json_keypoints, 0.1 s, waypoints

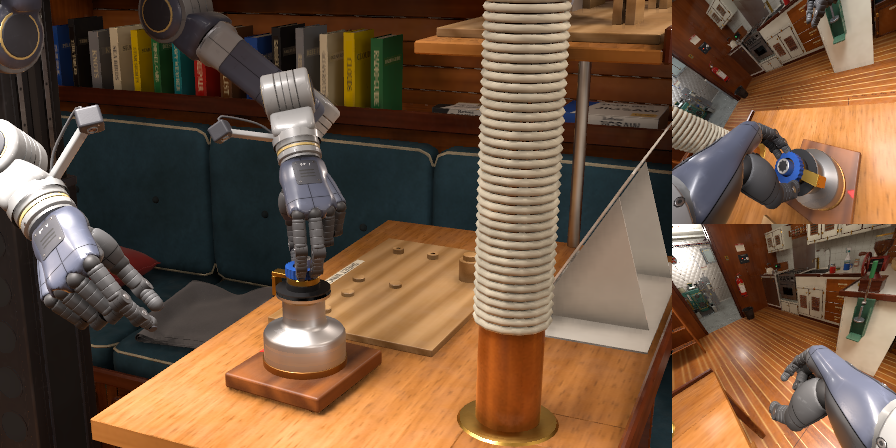R 519 -468 1084, 61 36 -71, 50 -87 -1, 20, tips 15 23 124, 15 71 125, 6 43 74, -10 41 66, -21 39 60. L 516 -138 1027, 0 1 -100, -68 73 1, 38, tips 15 -19 124, 24 -72 125, 6 -72 125, -10 -42 56, -22 -42 51. Base. Camera 1082 -1165 1440, -43 85 -29, 89 45 -1
{"right": {"points": [445.5, -510.4, 1168.4, 509.0, -450.4, 1083.7, 528.7, -484.9, 1083.4], "thumb": [15.2, 22.6, 123.8], "index": [15.3, 71.4, 125.1], "middle": [6.2, 43.4, 73.9], "ring": [-9.6, 40.5, 65.8], "little": [-21.3, 38.6, 59.5]}, "left": {"points": [515.5, -139.8, 1147.2, 496.0, -117.2, 1027.5, 535.5, -159.4, 1027.0], "thumb": [15.3, -18.9, 124.2], "index": [23.7, -71.7, 125.3], "middle": [5.8, -71.8, 124.9], "ring": [-9.9, -42.2, 56.2], "little": [-22.0, -42.0, 50.8]}, "base": [0.0, 0.0, 0.000]}

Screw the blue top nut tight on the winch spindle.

{"right": {"points": [445.5, -510.7, 1168.6, 508.7, -450.5, 1083.9, 528.6, -484.6, 1083.7], "thumb": [15.3, 22.6, 123.9], "index": [15.2, 71.1, 125.0], "middle": [6.1, 43.5, 74.7], "ring": [-9.7, 40.1, 65.3], "little": [-21.1, 38.6, 59.6]}, "left": {"points": [515.9, -139.1, 1147.5, 512.0, -117.5, 1027.5, 519.7, -160.8, 1027.5], "thumb": [16.2, -39.1, 119.9], "index": [22.6, -60.4, 123.2], "middle": [5.7, -62.5, 122.6], "ring": [-10.0, -41.7, 56.8], "little": [-21.6, -42.0, 50.7]}, "base": [-0.2, -0.1, 0.000]}
